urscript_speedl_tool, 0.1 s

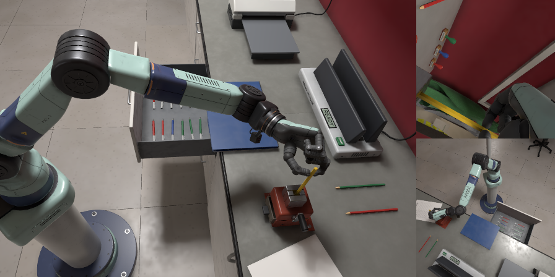R 268 538 303, 10 3 -99, 99 -8 9, 0, tips 18 35 106, 19 53 108, 6 45 64, -10 42 57, -22 41 52. Camera 1044, 6 81 59, 100 -7 0

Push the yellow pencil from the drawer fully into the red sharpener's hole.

speedl(in_tool([0.005, 0.000, 0.002, 0.00, 0.00, 0.00]), a=5)
rq_move(254)
set_thumb([0.000, 0.000, 0.000])
set_index([0.000, 0.000, 0.000])
set_middle([0.000, 0.000, 0.000])
set_ring([0.000, 0.000, 0.000])
set_little([0.000, 0.000, 0.000])
